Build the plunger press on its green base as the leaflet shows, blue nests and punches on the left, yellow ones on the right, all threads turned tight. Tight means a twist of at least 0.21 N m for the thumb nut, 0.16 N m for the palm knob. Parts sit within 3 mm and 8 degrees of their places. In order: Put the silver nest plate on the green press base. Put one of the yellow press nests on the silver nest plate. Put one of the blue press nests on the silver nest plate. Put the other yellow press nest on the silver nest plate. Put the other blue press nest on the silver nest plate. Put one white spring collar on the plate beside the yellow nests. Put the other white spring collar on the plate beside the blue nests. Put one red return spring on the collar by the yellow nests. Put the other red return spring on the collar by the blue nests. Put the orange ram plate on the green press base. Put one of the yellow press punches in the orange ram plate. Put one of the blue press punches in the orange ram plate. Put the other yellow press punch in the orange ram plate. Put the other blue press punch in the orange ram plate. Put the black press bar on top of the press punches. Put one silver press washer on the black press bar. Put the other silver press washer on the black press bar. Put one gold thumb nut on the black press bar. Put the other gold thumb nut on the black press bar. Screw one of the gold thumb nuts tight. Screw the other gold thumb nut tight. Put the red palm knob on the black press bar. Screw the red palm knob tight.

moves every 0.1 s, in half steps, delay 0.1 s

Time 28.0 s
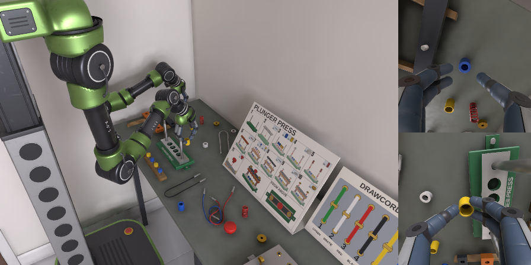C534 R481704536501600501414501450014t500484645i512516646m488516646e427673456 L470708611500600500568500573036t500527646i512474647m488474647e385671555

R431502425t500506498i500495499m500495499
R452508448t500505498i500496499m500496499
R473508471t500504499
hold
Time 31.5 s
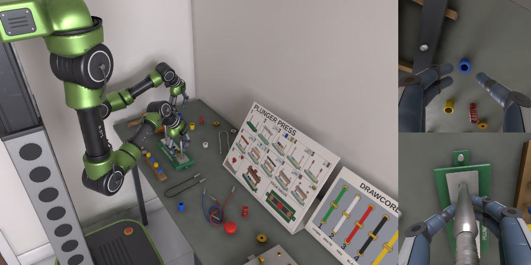C534 R473713526498600498414497450016t500483646i512516647m488516647e420673443 L470709611500600500568500573032t500525645i512476646m488476646e385671555

Rt500497500i500504500m500504500 L498534502t500500501i500499500m500499500
Rt500496500i500505500m500505500 L498530500i500499500m500499500
Rt500493500i500507500m500507500 L498524500t500503501i500499501m500499501
Lt500501500
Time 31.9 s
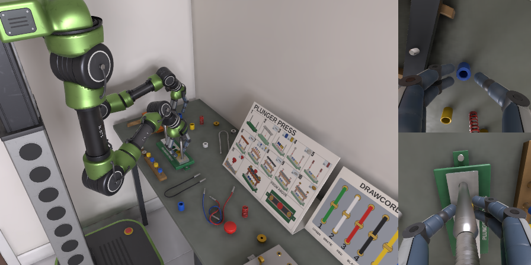C534 R473713526498600498414497450024t500479646i512520647m488520647e420673443 L470715612500600500568500573030t500524646i512477646m488477646e385671555

L498506498
hold
hold
hold
R498472500t500499500i500501500m500501500 Lt500495500i500506500m500506500
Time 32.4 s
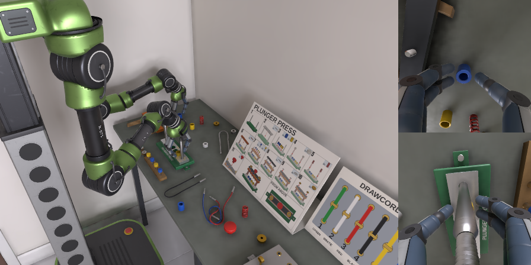C534 R473713526498600498414497450033t500474646i512525647m488525647e420673443 L470716612500600500568500573031t500524646i512477647m488477647e384671555

R500444500
R500406500t500499500i500501500m500501500 Lt500495500i500506500m500506500
R500382500 Lt500499500i500502500m500502500
R498364496500502500500 Lt500493498i500506498m500506498
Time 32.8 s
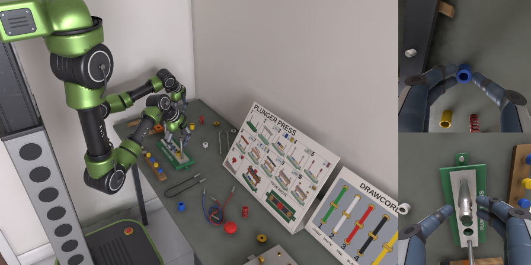C534 R474703526498600499414498450035t500473646i512525647m488526647e421673445 L470716612500600500568500573020t500519646i512482647m488482647e384671555

R499362490498506502500 L500496498t500497500i500502500m500502500
R499382472498518502500 L499478494502502500500t500494498i500505498m500505498
R502412454498532500500 L496456483t500490496i500509497m500508497
R503452438500544500500 L489438454502506500500t500488495i500511496m500510496
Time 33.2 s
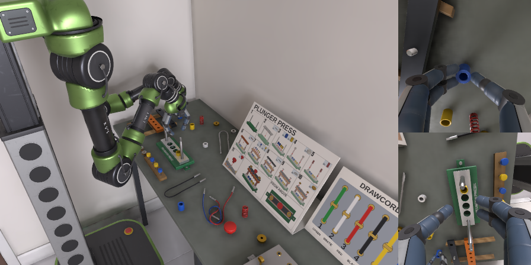C534 R474681524498600499411497455036t500473646i512526647m488526647e425673453 L470715611500600500569500573016t500517645i512484646m488485646e384671555

R504484432500548500500 L485428424500508500500t500491496i500509497m500508497
R504508430498550500500 L482424401500512500500t500491497i500509497
R504522430498548500500 L481422393500512500500
R504528432498548498500 L479424389498514500500
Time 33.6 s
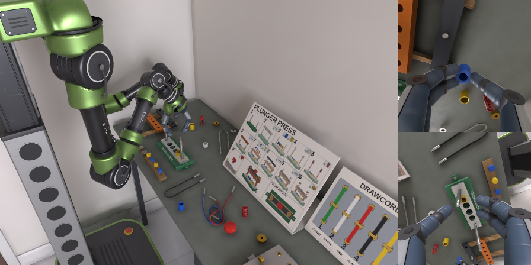C534 R475678513498600499402498481036t500473646i512526647m488526647e424673451 L468703599500600501572499569014t500516644i512484646m488485646e381672551

R504532432498548498500 L479426389498514500500
R504532432498548498500 L479426389498514500500
R504534432498550500500 L477426388498514502500
R504534432498550500500 L477424388498514502500
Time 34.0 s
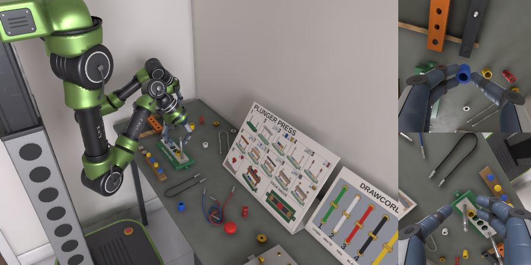C534 R476684502498600500400498509036t500473646i512526647m488526647e419673443 L465691581501600501577499563014t500516645i512485646m488485646e376673548

R504534432498548500500 L479424389498512502500m500507498
R504534432498548498500 L479426389498512502500t500492497
R504532432500548498500 L479430387500514500500
R504532432500548498500 L478448384500514500500
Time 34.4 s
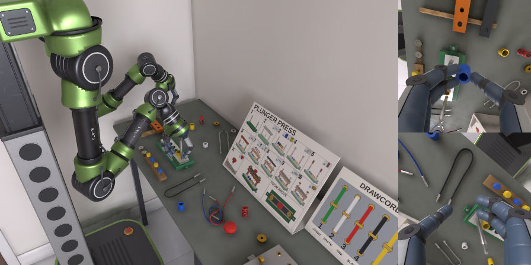C534 R477690490498600500407498537036t500473646i512526647m488526647e414672437 L461678562500600501582499557014t500516645i512485646m488485646e376673546

R502532432498548498500 L477474388498514500500
R502534432498548500500 L483520411498510502500
R504534432498550500500 L487562442498508502500
R504534434498550500500 L493592471
